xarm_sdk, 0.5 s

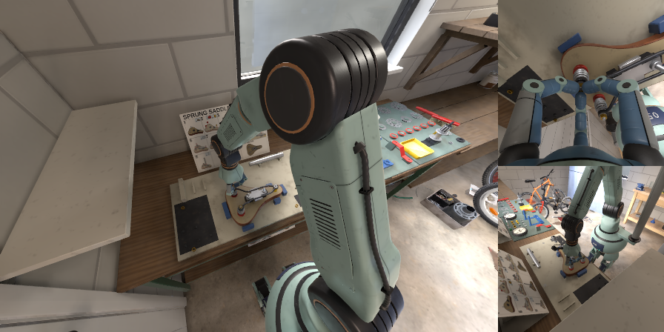R 414 106 112, 0 0 -100, -88 -48 1, 7, tips 0 -12 132, 10 5 133, -11 6 133. Base. Head -22 51. Camera 43 182 709, 59 -23 -77, -37 -93 0
arm.set_servo_cartesian([414.2, 106.3, 112.0, 179.7, 0.0, -61.3])
arm.set_gripper_position(44)
arm.move_thumb(0.0, -11.7, 132.4)
arm.move_index(9.9, 5.2, 132.6)
arm.move_middle(-10.8, 5.8, 132.8)
base.move(0.0, 0.0, 0.0)
head.move(-21.6, 50.8)

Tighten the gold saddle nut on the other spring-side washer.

arm.set_servo_cartesian([413.4, 106.7, 110.9, 180.1, 0.0, -8.5])
arm.set_gripper_position(99)
arm.move_thumb(0.0, -16.9, 132.4)
arm.move_index(13.4, 7.2, 132.5)
arm.move_middle(-14.2, 7.7, 132.7)
head.move(-21.5, 50.8)
